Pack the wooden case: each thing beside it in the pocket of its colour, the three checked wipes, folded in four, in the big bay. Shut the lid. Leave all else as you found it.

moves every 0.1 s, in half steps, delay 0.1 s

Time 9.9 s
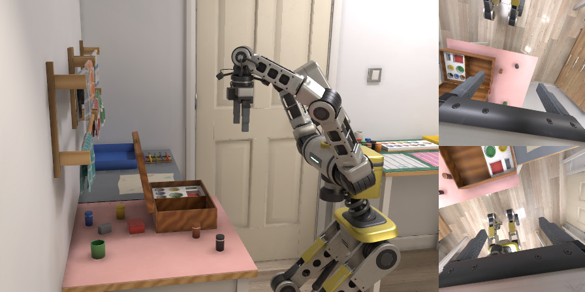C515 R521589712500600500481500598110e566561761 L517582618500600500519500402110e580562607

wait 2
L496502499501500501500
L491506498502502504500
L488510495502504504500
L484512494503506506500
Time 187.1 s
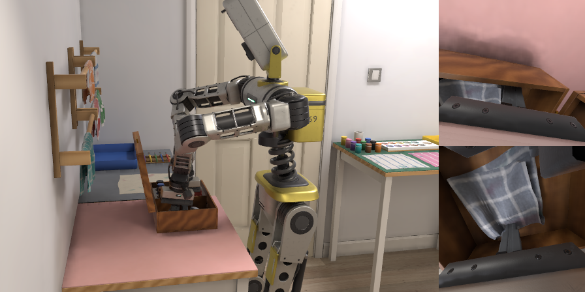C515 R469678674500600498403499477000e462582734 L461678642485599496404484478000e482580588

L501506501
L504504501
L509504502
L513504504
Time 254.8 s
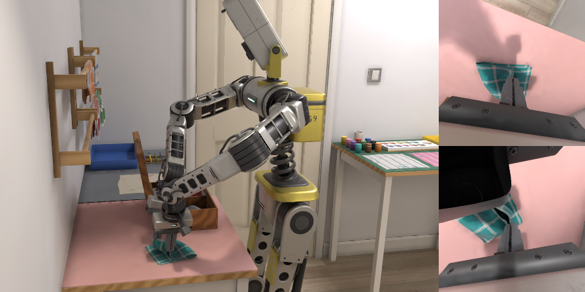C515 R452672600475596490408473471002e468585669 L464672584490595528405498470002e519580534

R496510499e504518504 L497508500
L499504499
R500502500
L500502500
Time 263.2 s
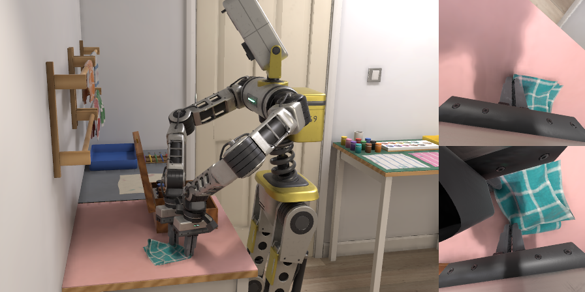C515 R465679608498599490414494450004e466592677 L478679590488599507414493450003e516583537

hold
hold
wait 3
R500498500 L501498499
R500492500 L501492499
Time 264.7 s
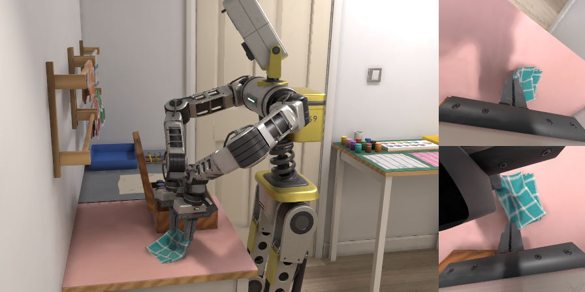C515 R466663608497599487413491452002e461582682 L478663590486599506413491452002e520575533

R503438506496504502500e485458516 L502438504500506503500e511464491
R506438508497504503500e488456513 L502438507500506503500
R508436512499506501500e489460517 L502436510499506501500
R508434515499508501500e490458523 L502434513499508501500
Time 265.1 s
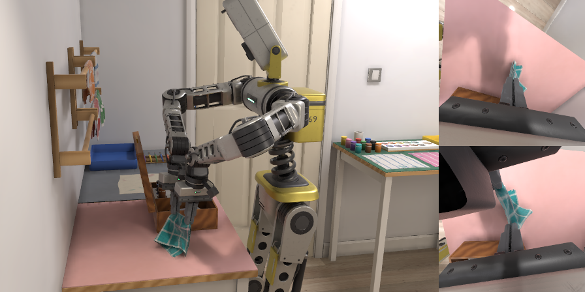C515 R467649610495599485411489456002e458572686 L479649592485599507411489456002e522568531

R508434521499508501500 L502434518499508501500
R508436527499508501500 L503436524499508504500
R507442536497510503500 L501442531499510504500
R506450544499512504500 L499450540497512503500
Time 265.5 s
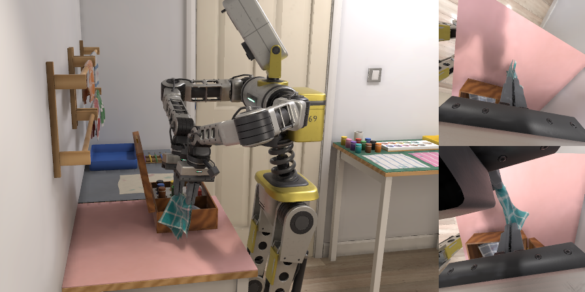C515 R469635616491598484409486462002e456564693 L479635597482598507409486462002e521562532

R502458551500512503500 L495458550499512501500
R499466561500510503500 L491466557500512503500
R496476567500510503500e497474565 L486476563499510504500
R490482570499510504500e502476566 L482482567499510504500
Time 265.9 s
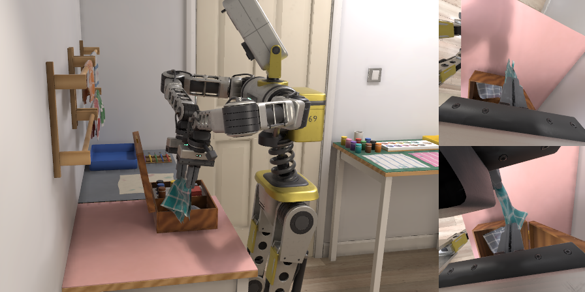C515 R469627629487598484406483470002e455558705 L478628609481598507406484470002e511558538

R485488573500510503500 L478488569500510503500
R481494572500510503500 L475494569500508503500
R478498572500508503500 L473498571500508503500e445492561
R476500570500506503500 L472500569500508503500
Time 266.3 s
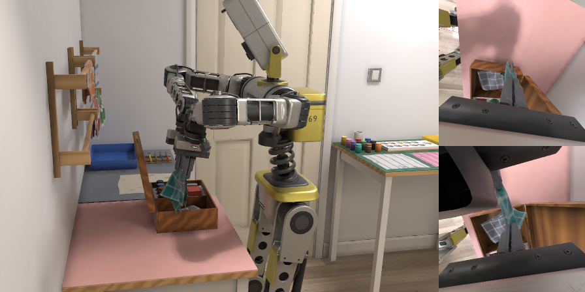C515 R465625645484597485405481477002e457556722 L472626624479598508405482477002e498556551

R476504568500506503500 L470504565500506503500
R475508563500506503500 L470508562500506503500
R474514558e523506561 L471514555499504504500
R477520549500504503500e521506551 L474518549499504504500
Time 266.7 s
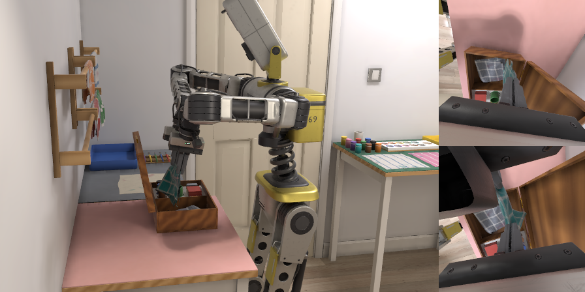C515 R459627659482597485404479480002e462557737 L466627638478597508404480481002e489558564

R479526538e516512536 L478524539
R482530529500502503500e513514528 L480530528500502503500
R485532519 L484534518
R489534512500502503500 L488536510501502501500
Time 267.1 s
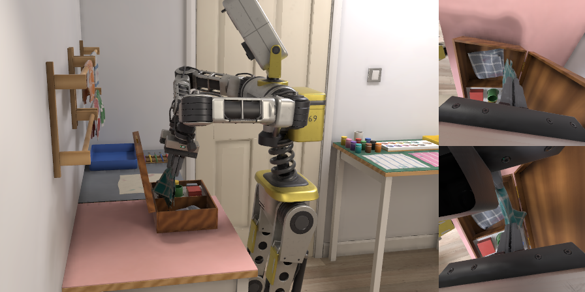C515 R456634666480597485404477482002e465560743 L462634645476597508404478482002e485562571

R490536505 L492534503
R493536502 L494534500500500503500
R494530500499500501500 L496532502
R496524499 L497526500
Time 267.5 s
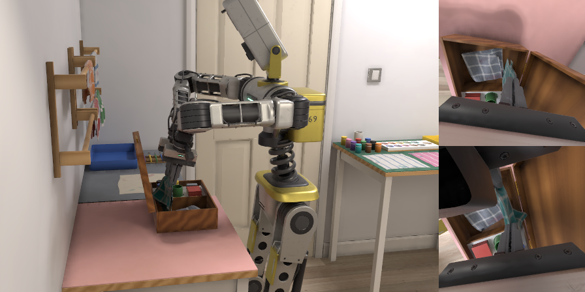C515 R454641667478596485404476483002e464564743 L460641646475596509404477483002e485567573

R499518499 L499518499
R499512499 L499512499
hold
R500502500 L500502500
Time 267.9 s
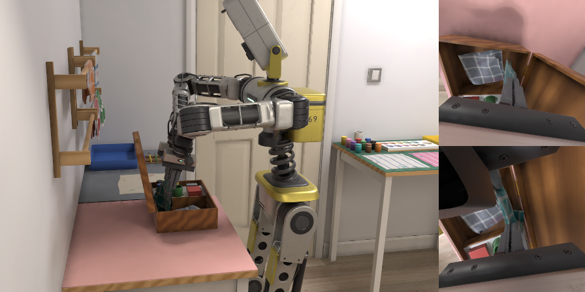C515 R453644666478596485405476483002e464566742 L460644645475596509404477482002e485568573

R500502500
hold
hold
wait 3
R500494500 L500496500
